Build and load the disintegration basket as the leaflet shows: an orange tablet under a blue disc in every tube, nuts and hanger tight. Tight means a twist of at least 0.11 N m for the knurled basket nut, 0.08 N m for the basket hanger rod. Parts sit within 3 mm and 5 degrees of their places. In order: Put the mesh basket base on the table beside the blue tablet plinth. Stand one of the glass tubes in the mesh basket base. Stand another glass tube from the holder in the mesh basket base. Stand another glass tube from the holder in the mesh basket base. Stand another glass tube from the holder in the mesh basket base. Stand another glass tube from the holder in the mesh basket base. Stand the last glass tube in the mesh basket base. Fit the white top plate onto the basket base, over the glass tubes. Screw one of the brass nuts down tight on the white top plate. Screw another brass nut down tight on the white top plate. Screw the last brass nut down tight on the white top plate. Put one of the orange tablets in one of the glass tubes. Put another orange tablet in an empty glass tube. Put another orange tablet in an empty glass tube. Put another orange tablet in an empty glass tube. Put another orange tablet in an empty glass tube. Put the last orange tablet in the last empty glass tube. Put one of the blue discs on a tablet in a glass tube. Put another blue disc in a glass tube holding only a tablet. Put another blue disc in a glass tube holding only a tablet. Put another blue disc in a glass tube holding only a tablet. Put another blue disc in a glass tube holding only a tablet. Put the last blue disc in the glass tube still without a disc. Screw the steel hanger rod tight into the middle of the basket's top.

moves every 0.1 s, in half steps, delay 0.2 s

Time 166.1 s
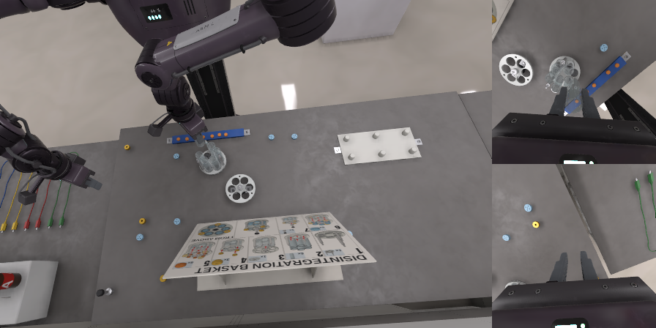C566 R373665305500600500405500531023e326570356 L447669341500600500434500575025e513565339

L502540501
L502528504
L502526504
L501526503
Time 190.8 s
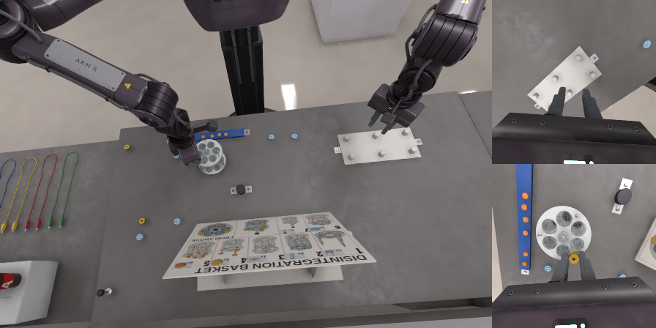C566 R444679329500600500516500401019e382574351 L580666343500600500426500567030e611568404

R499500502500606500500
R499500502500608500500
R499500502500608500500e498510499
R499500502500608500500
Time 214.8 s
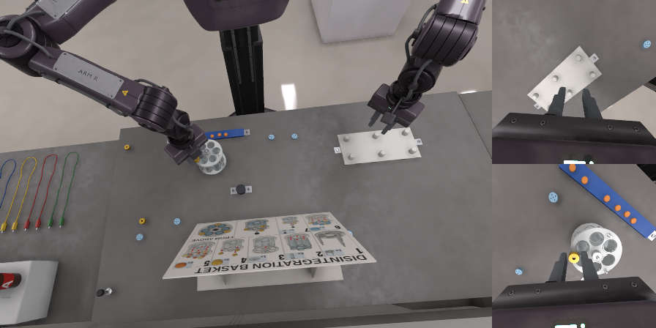C566 R444679329500600500565500576025e379585353 L580666343500600500426500567030e611568404

R499498502500394500500
R499500502500392500500e507486493
R499498502500392500500
R499498502500392500500
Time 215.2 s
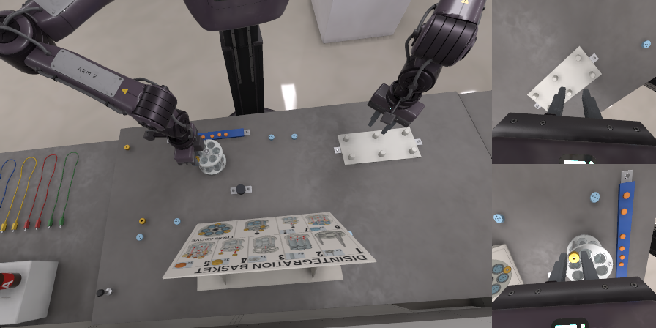C566 R443679329500600500488500599025e379583353 L580665343500600500426500567030e611568404

R499498502500394500500
R499498502498394499500e506482494
R498498503498392499500
R499498502500392500500
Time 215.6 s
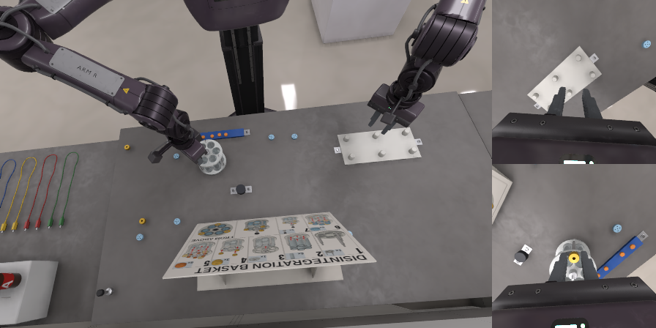C566 R444679329500600500413500550025e380579352 L580665343500600500426500567030e611568404

R499500502500394500500
R499500502500394500500
R499498502498392499500e509480494
R499498502498396499475
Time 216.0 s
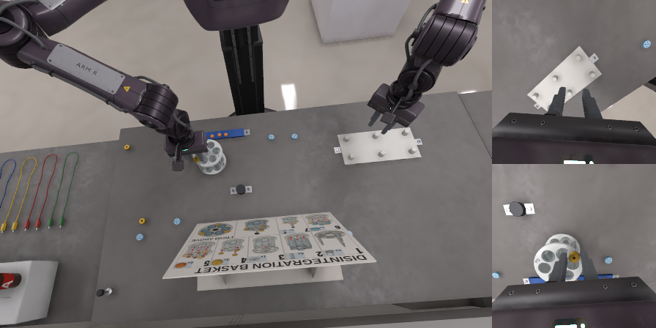C566 R443679329500600500402500479025e381577351 L580665343500600500426500567030e611568404

R499498502500412500500
R498498503500432500500
R499498502500462500500
hold
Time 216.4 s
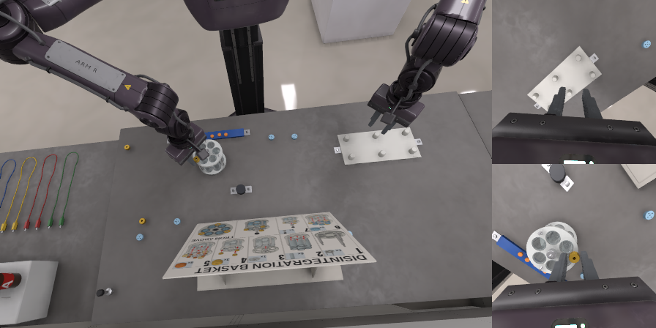C566 R443679329500600500450500414019e382573350 L580666343500600500426500567030e611568404

hold
hold
hold
R499498502500544500500
R499498502500588500500
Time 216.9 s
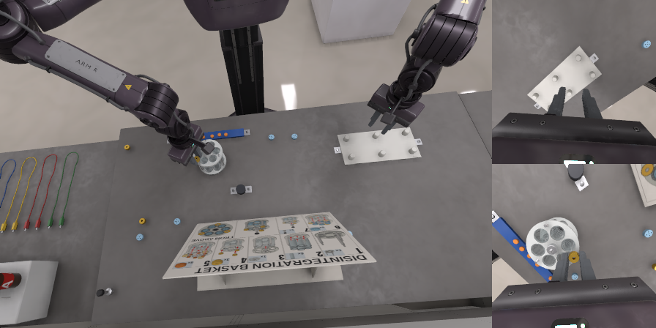C566 R444679329500600500459500409019e383573350 L580665343500600500426500567030e611568404

R499498502500600500500e497512501 Le497500493
R499498502500600500500
R499498502500602500500
R499498502500602500500
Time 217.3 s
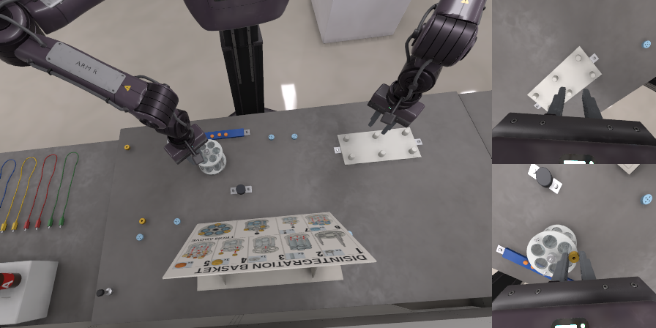C566 R444679329500600500413500450019e382576351 L580665343500600500426500567030e611568404

R499498502500602500500e497510501
R499498502500602500500
R499498502500602500500
R499498502500602500500e500508500
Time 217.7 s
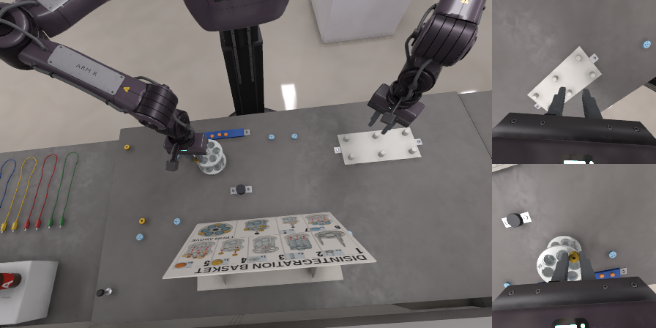C566 R444679329500600500404500526019e380579352 L580665343500600500426500567030e611568404

R499500502500602500500
R499502502500602500500
R499506502500602500500
R499508502500600500500e504510498
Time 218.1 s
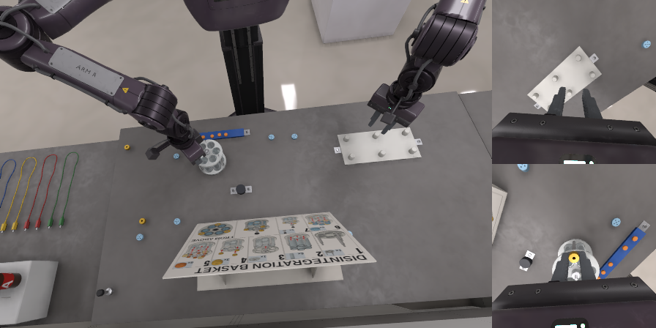C566 R444679329500600500451500587019e379582353 L580665343500600500426500567030e611568404

R499508502500584500500
R498508503500568500500
R498508503500562500500
R498508503500560500500
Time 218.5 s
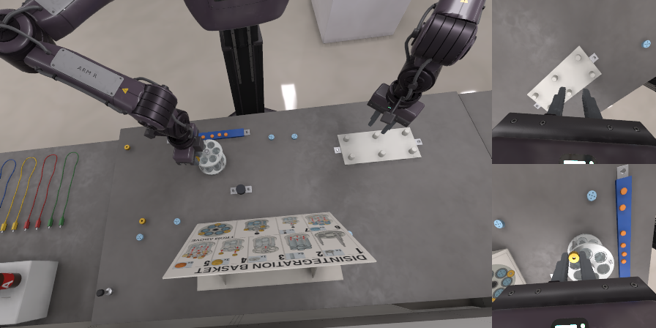C566 R444679329500600500512500599019e379583353 L580666343500600500426500567030e611568403

R498508503500560500500
R498510503501560498500
R498510503501562498500
R498510503500558500500e507508497
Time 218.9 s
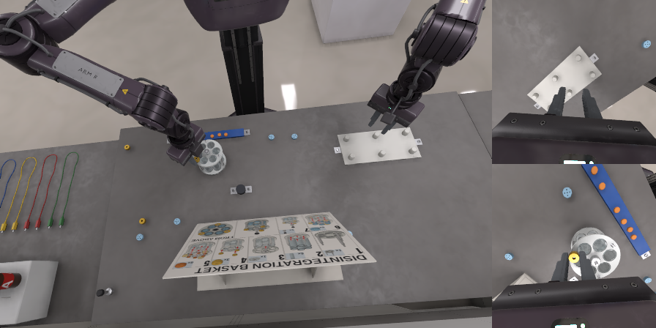C566 R444679329500600499556501583019e379585353 L580666343500600500426500567030e611568403

R498510503502534501500e506500494
hold
R498506503500502500500
hold
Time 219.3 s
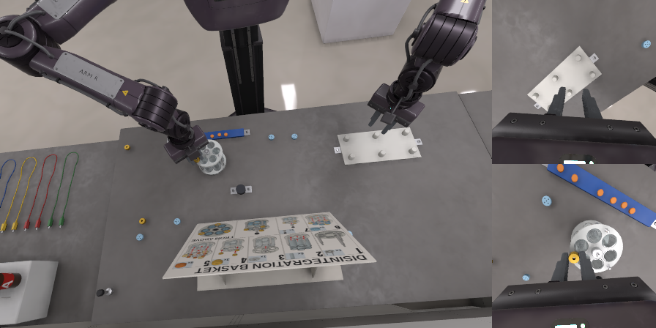C566 R444680329500600500583500555019e379586353 L580666343500600500426500567030e611568403

hold
R498508503500514500500
R498508503500530500500
R498508503501536498500
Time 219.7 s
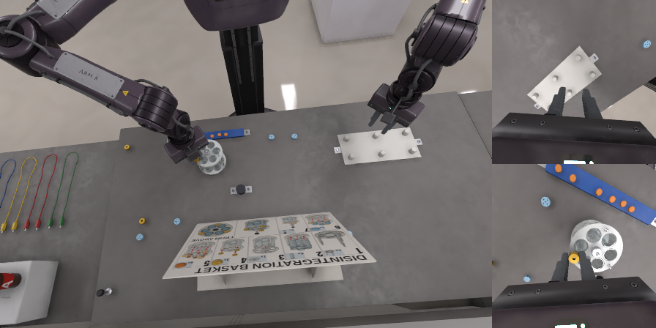C566 R444680329500600500585500553019e379586354 L580665343500600500426500567030e611568403

R498508503501532498500
R498508503500520500500
hold
hold
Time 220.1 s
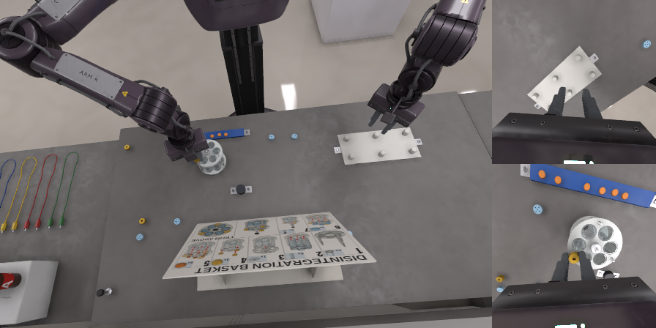C566 R444680329500600500595500531018e379587354 L580665343500600500426500567030e611568403

R498502503
R498500503500500500510
R498500503500500500509
hold
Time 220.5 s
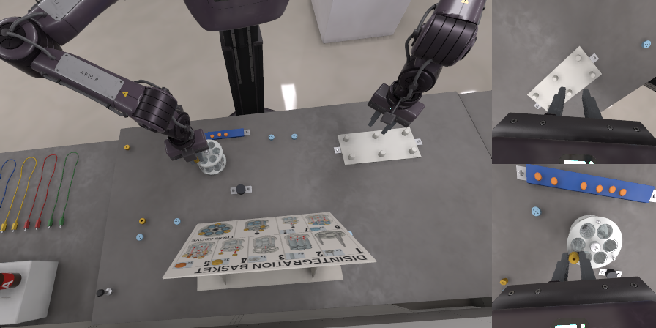C566 R444680329500600499595500530018e379587354 L580666343500600500426500567030e611568403

hold
hold
hold
R501496503
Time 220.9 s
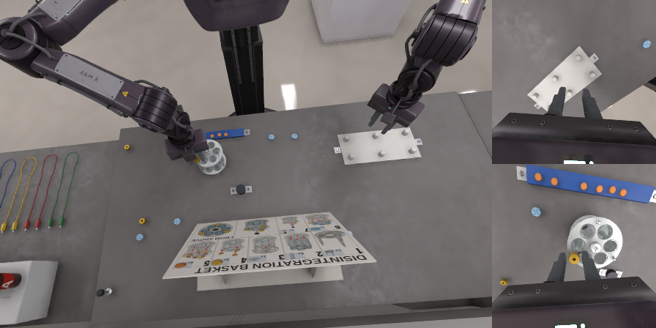C566 R443680329500600500596500530027e379587354 L580665343500600500426500567030e611568404

R501488503
R496474500500496500500e503476495
R484452488500484500500e497450498
R468438472500466500506e490436505 Le497498493
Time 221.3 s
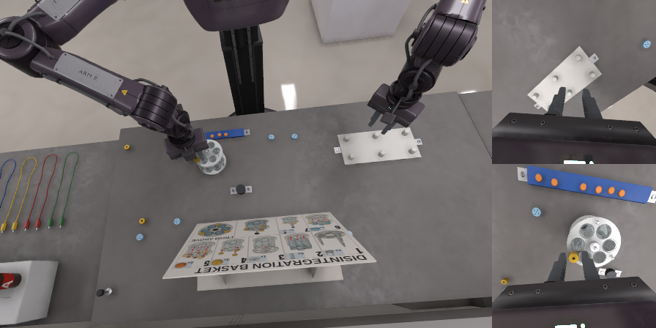C566 R443678329500600500595500531027e378584354 L580665343500600500426500567030e611568404

R446466454500444500500e484456514
R431506437500426500500e491484511
R424530430502420501500e492498505
R424536430500418500500e501502498
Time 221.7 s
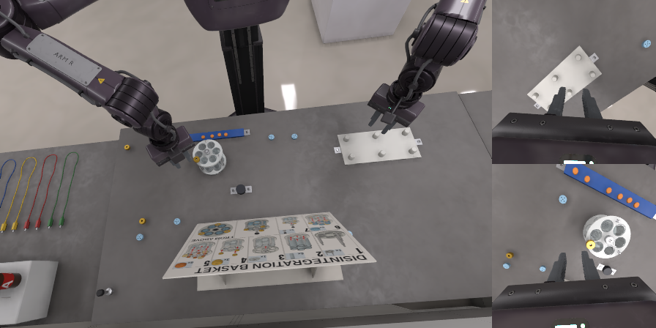C566 R435670321500600500580500560027e376576356 L580665343500600500426500567030e611568403

R425540431500416500500 Le501506498
R427540432499416502500
R427538432497418501500
R427536432498418499500
